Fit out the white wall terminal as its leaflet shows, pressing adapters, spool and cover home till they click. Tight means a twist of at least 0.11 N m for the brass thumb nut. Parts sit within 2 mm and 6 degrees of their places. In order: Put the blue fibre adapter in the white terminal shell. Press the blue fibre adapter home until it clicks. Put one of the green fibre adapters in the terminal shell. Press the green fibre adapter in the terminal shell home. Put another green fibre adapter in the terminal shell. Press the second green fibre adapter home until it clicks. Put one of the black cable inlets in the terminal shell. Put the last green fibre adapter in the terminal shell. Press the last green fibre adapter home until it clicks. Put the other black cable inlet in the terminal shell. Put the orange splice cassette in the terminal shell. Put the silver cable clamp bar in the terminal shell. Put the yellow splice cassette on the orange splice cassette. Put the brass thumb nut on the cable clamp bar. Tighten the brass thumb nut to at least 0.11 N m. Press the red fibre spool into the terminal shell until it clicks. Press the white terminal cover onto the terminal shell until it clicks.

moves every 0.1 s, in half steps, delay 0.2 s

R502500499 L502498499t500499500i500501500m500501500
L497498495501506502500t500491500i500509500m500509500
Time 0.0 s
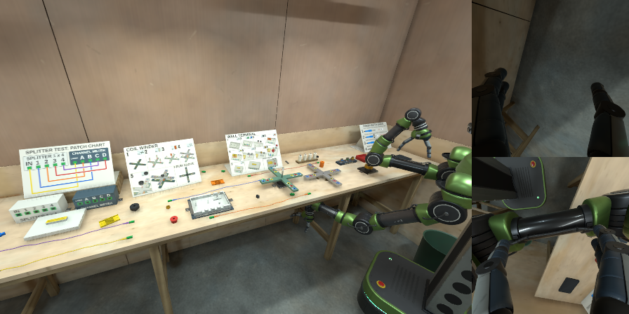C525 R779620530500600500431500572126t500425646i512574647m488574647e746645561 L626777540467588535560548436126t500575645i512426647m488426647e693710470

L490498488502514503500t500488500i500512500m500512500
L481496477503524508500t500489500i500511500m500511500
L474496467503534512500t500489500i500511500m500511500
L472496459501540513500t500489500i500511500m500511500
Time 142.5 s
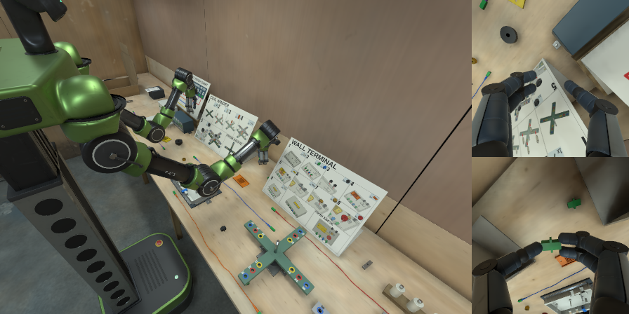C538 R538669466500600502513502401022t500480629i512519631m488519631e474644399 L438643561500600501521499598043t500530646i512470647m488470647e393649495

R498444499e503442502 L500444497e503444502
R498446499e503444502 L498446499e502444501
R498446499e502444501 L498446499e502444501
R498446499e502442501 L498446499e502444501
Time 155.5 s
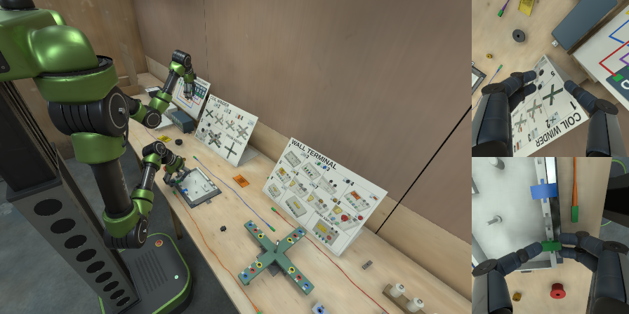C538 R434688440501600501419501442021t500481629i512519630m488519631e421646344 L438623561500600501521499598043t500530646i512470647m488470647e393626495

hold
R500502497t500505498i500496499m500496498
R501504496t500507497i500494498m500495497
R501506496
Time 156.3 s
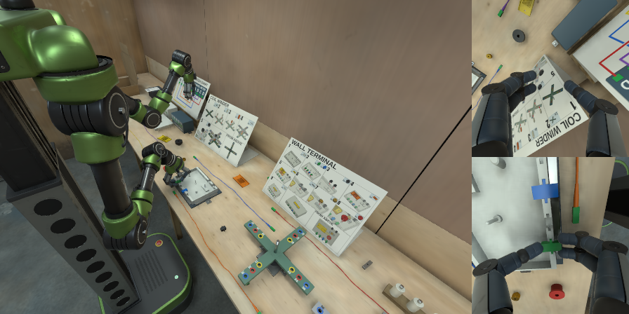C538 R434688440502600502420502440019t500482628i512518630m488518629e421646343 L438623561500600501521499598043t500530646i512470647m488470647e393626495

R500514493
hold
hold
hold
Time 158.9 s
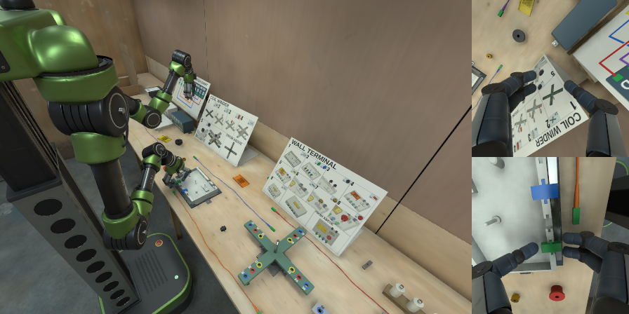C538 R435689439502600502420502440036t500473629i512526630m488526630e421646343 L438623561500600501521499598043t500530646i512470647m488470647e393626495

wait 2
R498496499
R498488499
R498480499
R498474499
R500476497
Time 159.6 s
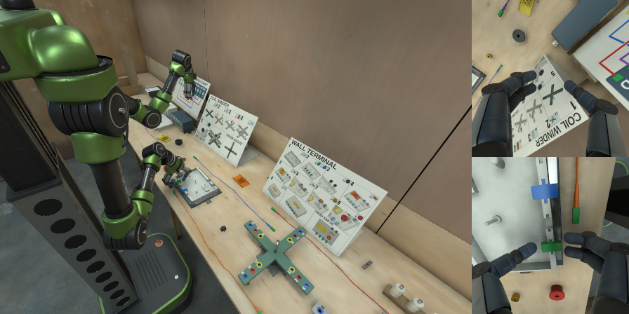C538 R434688439502600502420502440037t500472630i512526630m488527630e421646343 L438623561500600501521499598043t500530646i512470647m488470647e393626495

hold
hold
hold
R498498499
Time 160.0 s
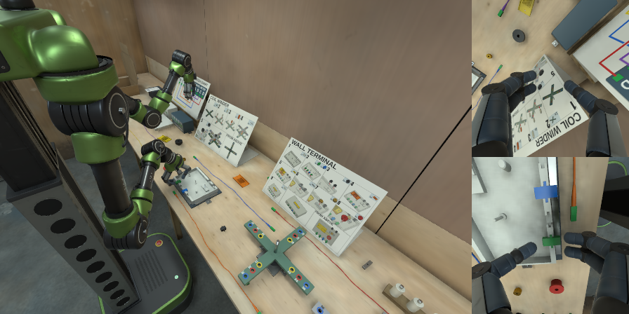C538 R434685439502600502420502440037t500472630i512526630m488527630e421646343 L438623561500600501521499598043t500530646i512470647m488470647e393626495

hold
R495498496
R478498483
R461500468
R463504469
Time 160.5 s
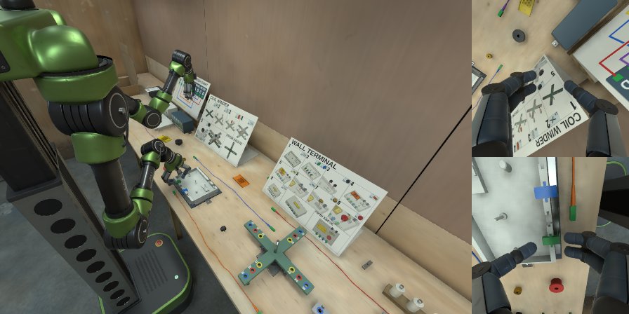C538 R434684439502600502420502440037t500472630i512526630m488527630e421646343 L438623561500600501521499598043t500530646i512470647m488470647e393626495

R476508479
R490512490
R496514495
R498516496
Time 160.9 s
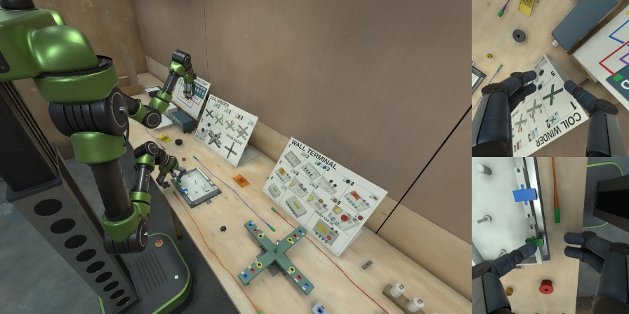C538 R429685435502600502420503440037t500472630i512526630m488527630e423646340 L438623560500600501521499598043t500530646i512470647m488470647e393626495

R496518495
R498522493
R498524493
hold
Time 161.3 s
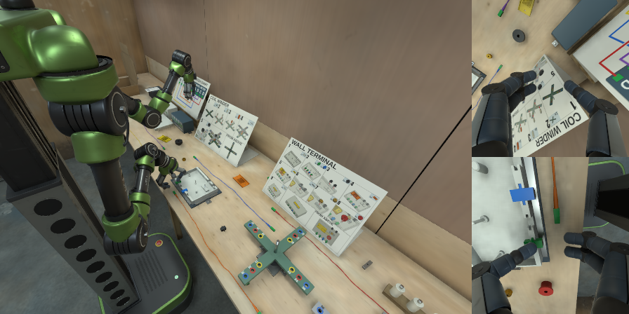C538 R429687435502600503420503440037t500472629i512526630m488527630e423645339 L438623561500600501521499598043t500530646i512470647m488470647e393626495

R498516493t500500502
hold
R498514493496500502500
Rt500499503
hold
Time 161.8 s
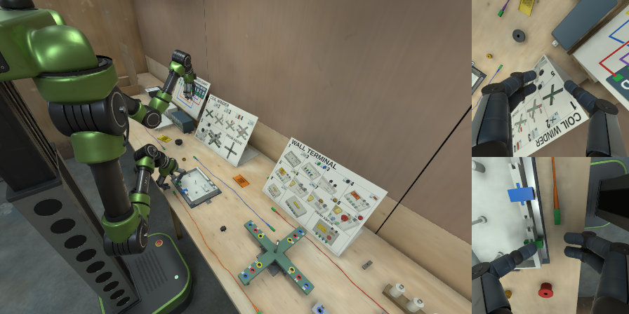C538 R429687435503600503420504440036t500473628i512526630m488527630e423645338 L438623561500600501521499598043t500530646i512470647m488470647e393626495

R498508493t500499503
R498496496t500499504
R500484497
R500472500
R500460500
R498448499t500501498
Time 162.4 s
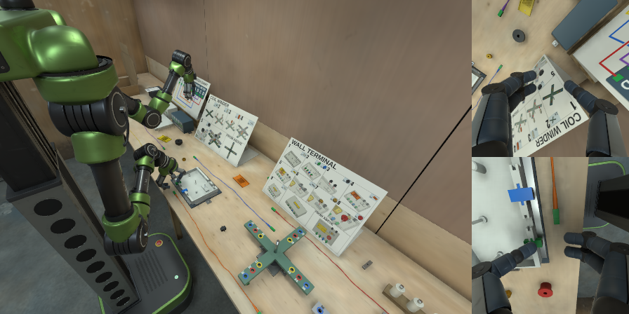C538 R429686435502600502420503440037t500472631i512526630m488527630e423646339 L438623561500600500521499598043t500530646i512470647m488470647e393626495

R513450482499508502500m500499500 L502504491
R538460456496522502500 L507516480500504500500
R563474430492536504500 L513526472499506502500
R577482415492544504500 L517532465499508502500
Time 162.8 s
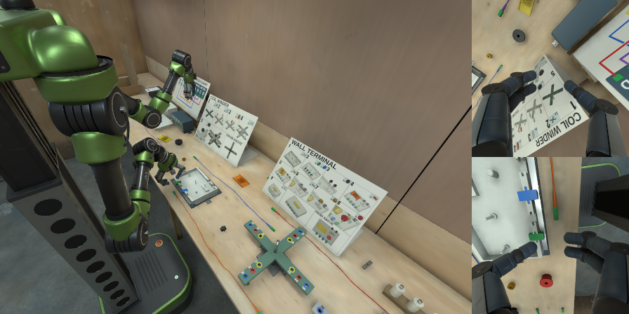C538 R429679435502600502419502441037t500473630i512526630m488527630e423646340 L438623560500600501521499598043t500530646i512470647m488470647e393626495

R582486409492548504500 L518534463500508500500
R582488409492548504500 L518536463500510500500
R580488408490548503500 L518536466500510500500
R579488409490548503500 L519536465498510499500
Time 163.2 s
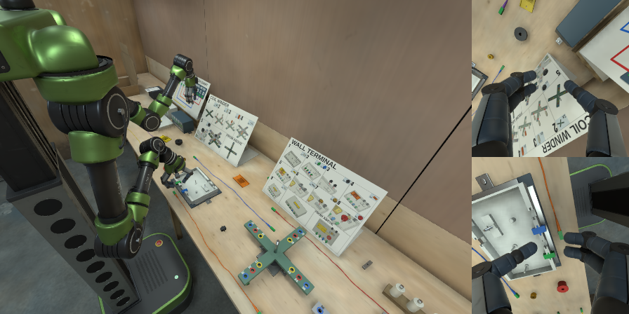C538 R443675421498600497407497463036t500473630i512526630m488526630e416644333 L441629555500600500525500597043t500530646i512470647m488470647e392630490

R580488408490548503500 L519536465498508499500
R580488408490548503500 L518536463500508500500
R580488408490548503500 L518536463500508500500
R579490406490548503500 L517536465500510500500
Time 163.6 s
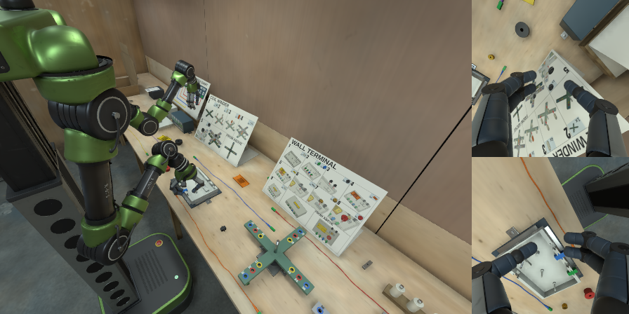C538 R456673406494600493401494490036t500473630i512526630m488526630e407643334 L444635550500600500530500595043t500530646i512470647m488470647e391633485

R579490406490548503500 L518534466500510500500
R580490405490548503500 L517536465499510502500
R580490405490548503500 L517536465499508502500
R578490401490548503500 L518536463498508499500
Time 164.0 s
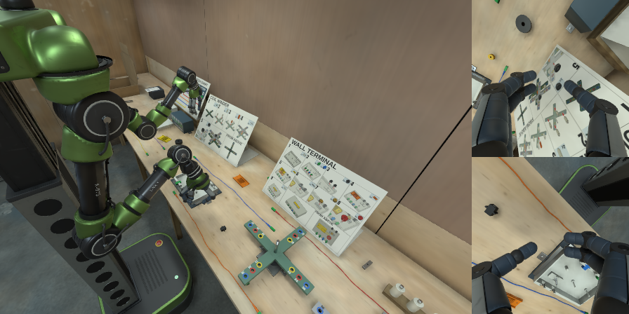C538 R469672391489599491402491518036t500473630i512526630m488526630e401644343 L447641544499600500535501594043t500530646i512470647m488470647e389636480

R577490395492548501500 L518536463498508499500
R575492391492548501500 L518536463500510500500
R571496383494548498500 L518538463500510500500
R565500378495548496500 L519538462500510500500
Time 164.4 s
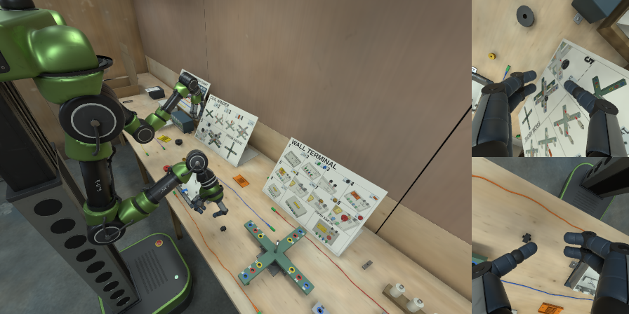C538 R480670377485598491409490541036t500473630i512526630m488526630e402646351 L450647539499600499539501592043t500530646i512470647m488470647e388637477

R558504371498548493500 L521538463498510499500
R549510366498546489500 L519538462498510499500
R540518365499544484500 L518538463500510500500
R533526364499544482500 L519538462500510500500
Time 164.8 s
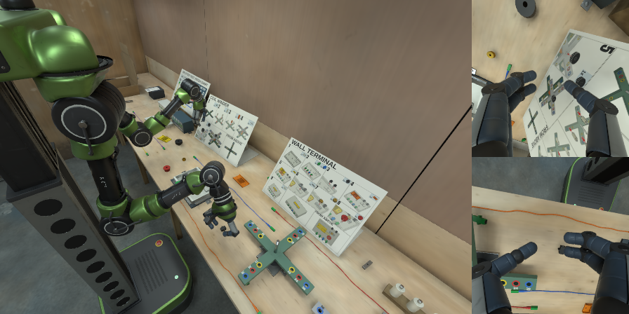C538 R492670358483598493424491564036t500473630i512526630m488526630e409647359 L454653533499600499545502590043t500530646i512470647m488470647e386639473

R528538368500542480500 L518538463499510502500
R526554374499540479500 L517536465499508502500
R522560391497534480500 L514532468500508500500
R517558418498526483500 L511524476
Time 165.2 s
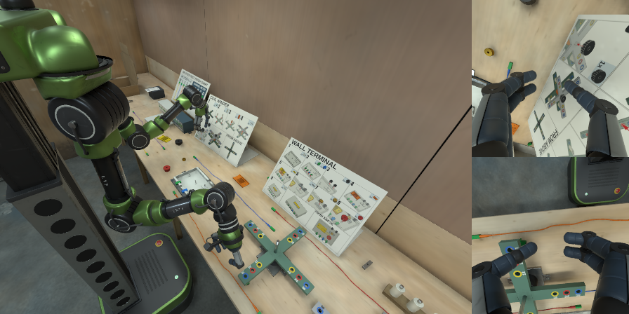C538 R498674337491600498442496581036t500473630i512526630m488526630e413648362 L457660527498600499550502587043t500530646i512470647m488470647e384641469

R511544446498516489500 L505516484498504499500
R506526472498508493500 L503508492
hold
hold
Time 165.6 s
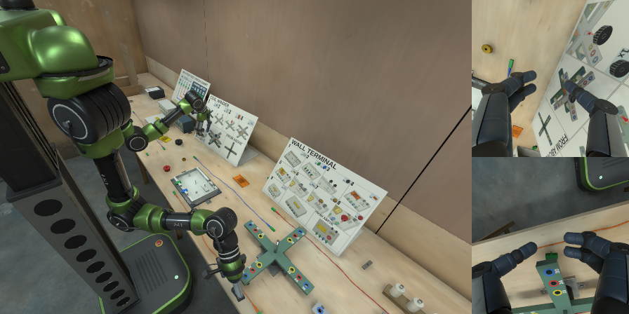C538 R502684321500600499456501590036t500473630i512526630m488526630e414648363 L459664522498600498553502585043t500530646i512470647m488470647e383642467

R498500499
hold
hold
hold
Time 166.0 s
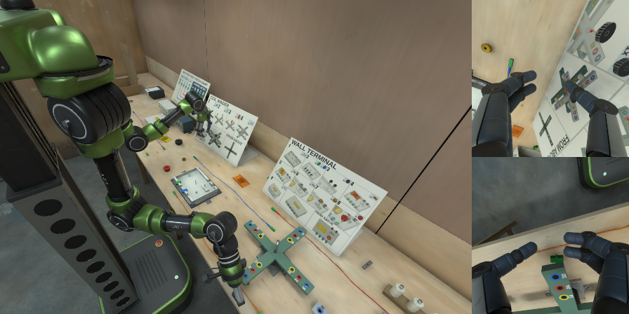C538 R502685320501600498457502590036t500473630i512526630m488526630e414648363 L460665522498600498553503585043t500530646i512470647m488470647e383642467

L497498500
R497498500 L496498502
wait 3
R508512509
R522524517500498500500
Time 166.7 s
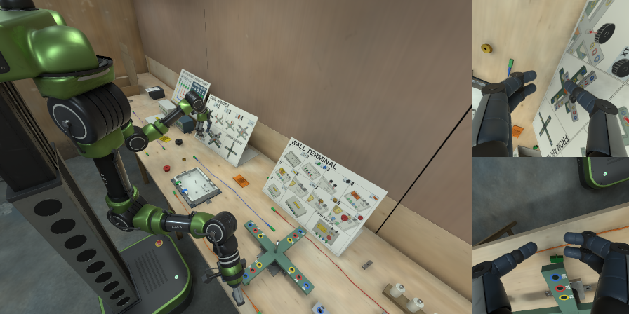C538 R502685320501600498457502590036t500473630i512526630m488526630e414648364 L460665522498600498553503585043t500530646i512470647m488470647e383642467

R536530525500496500500
R544526528
R549518532
R549512532
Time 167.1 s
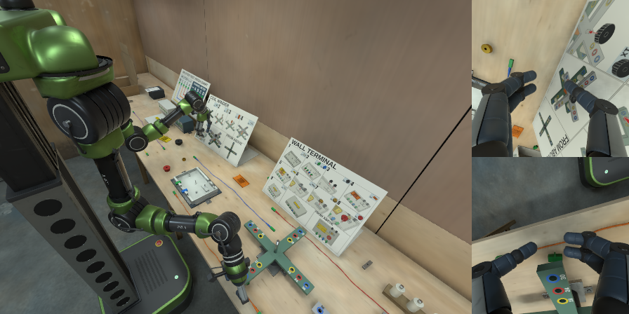C538 R506688323501600498456502590036t500473630i512526630m488526630e416648363 L459665522498600498553503585043t500530646i512470647m488470647e383642467

R539514525
R527518518
R516520509
R506518505
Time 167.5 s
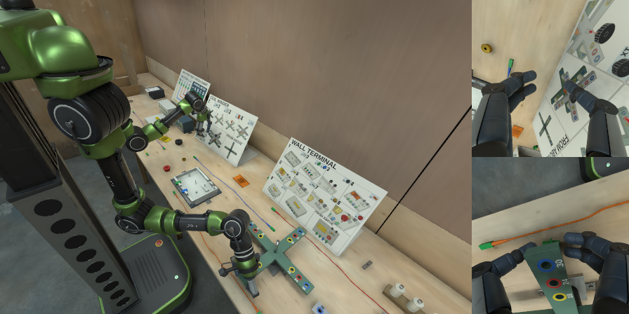C538 R514691328501600498456502590036t500473630i512526630m488526630e421648361 L460665522498600498553503585043t500530646i512470647m488470647e383642467

hold
hold
hold
Rt500504500i500496500m500496500
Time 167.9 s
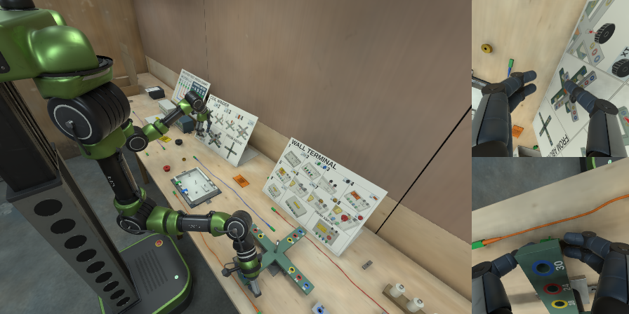C538 R515694329501600498456503590036t500473629i512526630m488526630e423648361 L459665522498600498553503585043t500530646i512470647m488470647e383642467

Rt500505500m500495500
Rt500505500i500495500m500495500
Rt500505500i500496500m500495500
Rt500505500i500496500m500495500
Ri500496500
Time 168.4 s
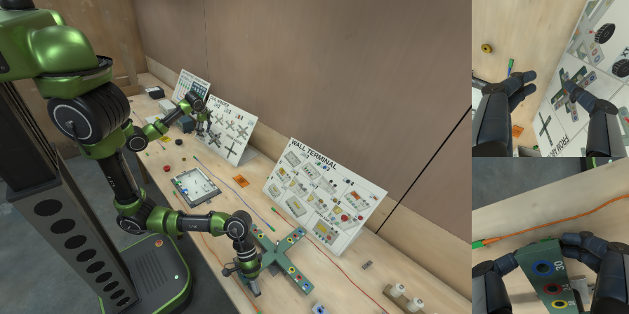C538 R515694329501600498456503590028t500477629i512523630m488522630e423648361 L460665522498600498553503585043t500530646i512470647m488470647e383642467

Rt500501500i500499500m500500499
Rt500501499i500499499
Rt500503499i500497499m500499500
R496496499
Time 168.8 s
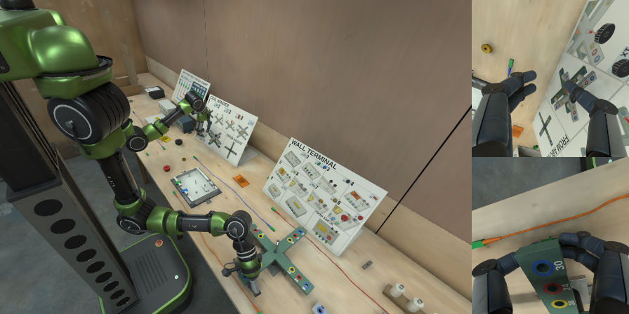C538 R515694329501600498456503590022t500480629i512521631m488518630e423648361 L459665522498600498553503585043t500530646i512470647m488470647e383642467

R496490499
R491482496t500501500
R484476491
R472478484
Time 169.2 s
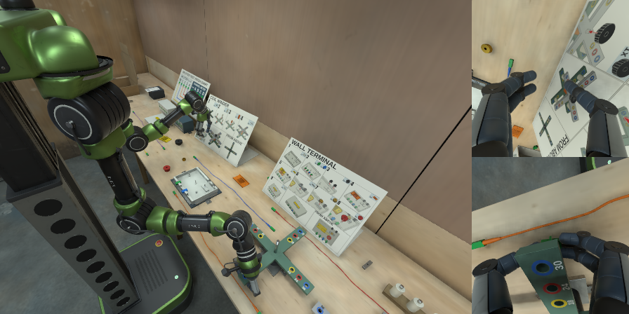C538 R515693329501600498456502590021t500480629i512520631m488517630e422648361 L460665522498600498553503585043t500530646i512470647m488470647e383642467

R460484477t500502499
R449484471
R446482469
R451472473
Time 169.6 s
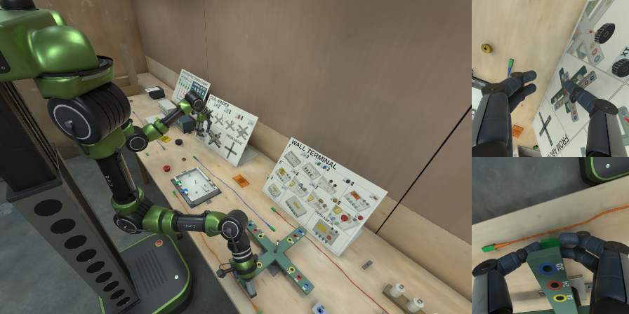C538 R511690326501600498455502590021t500480629i512520631m488517630e420648361 L460665522498600498553503585043t500530646i512470647m488470647e383642467

R460464477
R474456485
R486454492
R495466496
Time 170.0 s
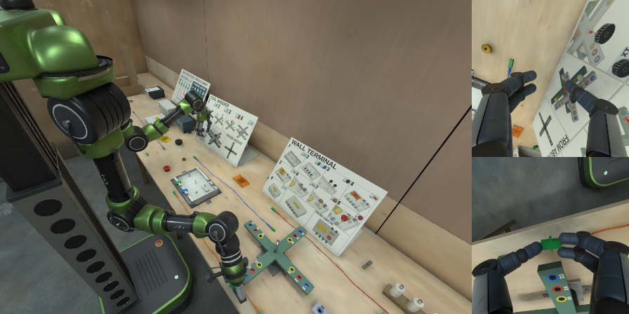C538 R503686321501600498456502590021t500480629i512520631m488517630e415648363 L459665522498600498553503585043t500530646i512470647m488470647e383642467

hold
R498492499
hold
hold
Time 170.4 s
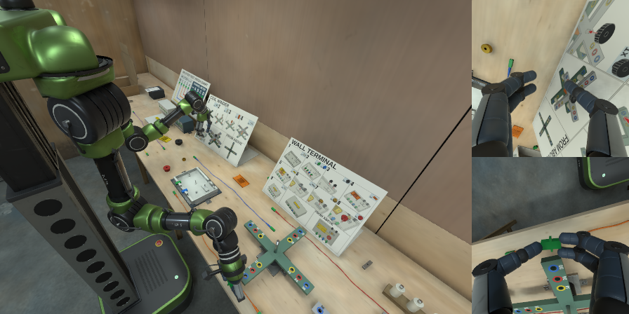C538 R502681321501600498456502590021t500480629i512520631m488517630e415648363 L460665522498600498553503585043t500530646i512470647m488470647e383642467

hold
R493486522499492504500
R488474549500482510500
R483464582501472516500
R482460607501464518500
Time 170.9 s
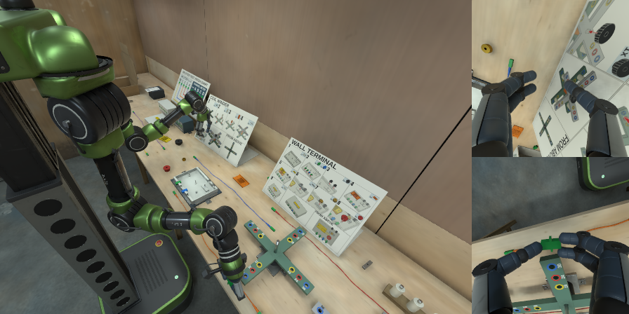C538 R502679322500600498454502589021t500480629i512520631m488517630e415648363 L460665522498600498553503585043t500530646i512470647m488470647e383642467

R478462621500460520500
R475468629500458520500
R471474631499456517500
R465480632502454514500
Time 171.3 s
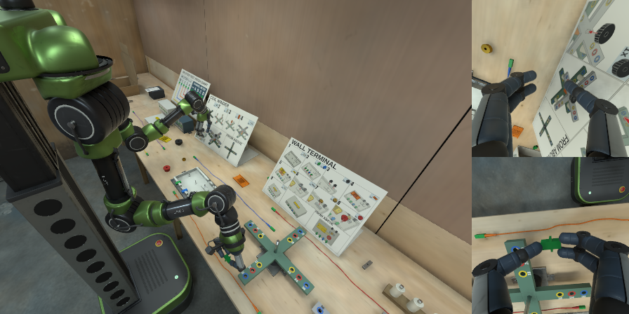C538 R499673340490599496437497578021t500480629i512520631m488517630e413648362 L459665522498600498553503585043t500530646i512470647m488470647e383642467

R456486630502454511500
R449490627502452507500
R442494619504452505500
R434498613506452502500
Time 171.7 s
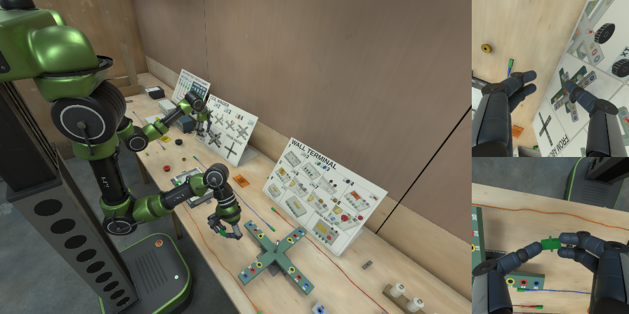C538 R493670361484598491420492559021t500480629i512520631m488517630e411648360 L460665522498600498553503585043t500530646i512470647m488470647e383642467

R432500606507452500500
R428504601508452499500
R427504596510454497500
R425506592510454497500
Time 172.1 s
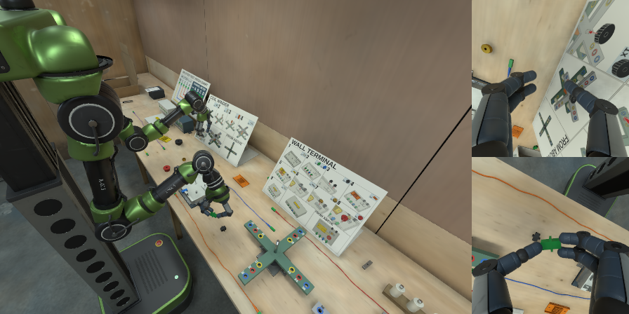C538 R483670380486598489407491535021t500480629i512520631m488517630e406647354 L459665522498600498553503585043t500530646i512470647m488470647e383642467

R425506592511454496500
R424508590511452496500
R424508590511452496500
R425510589511452496500
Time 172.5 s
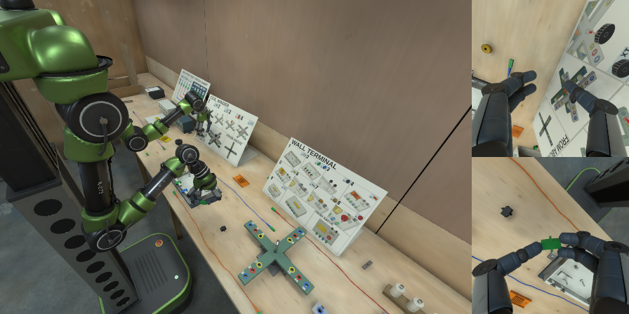C538 R471671395491599490401492509021t500480629i512520631m488517630e403645344 L459665522498600498553503585043t500530646i512470647m488470647e383642467

R425510589511454498500
R423512588511454498500
R422516589510454497500
R422522589511452496500
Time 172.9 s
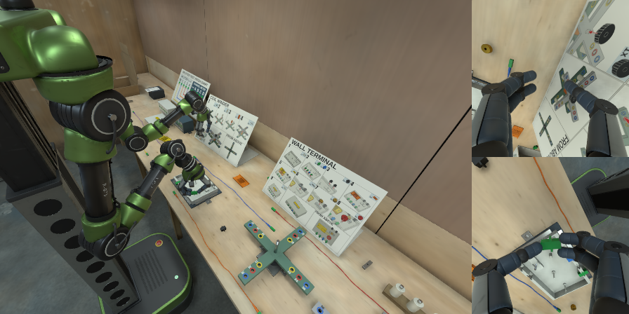C538 R459672410496600493402495481021t500480629i512520631m488517630e408644337 L459665522498600498553503585043t500530646i512470647m488470647e383642467

R422534589511452496500
R425544586511454496500
R436546572510462497500
R452542554508472496500
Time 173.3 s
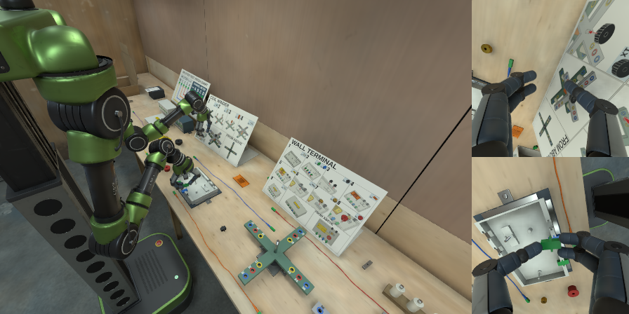C538 R447677424500600497410499456021t500480629i512520631m488517630e415645336 L459665522498600498553503585043t500530646i512470647m488470647e383642467

R470528533506482499500
hold
hold
R497502500
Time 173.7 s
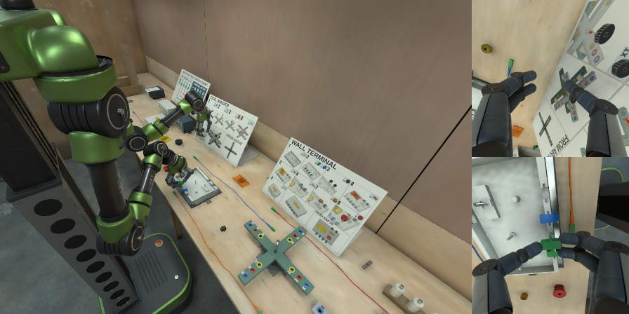C538 R439683433502600501418502442021t500480629i512520631m488517630e419645338 L459665523498600498553503585043t500530646i512470647m488470647e383642467

hold
hold
hold
R501508498501502498500
R503516500
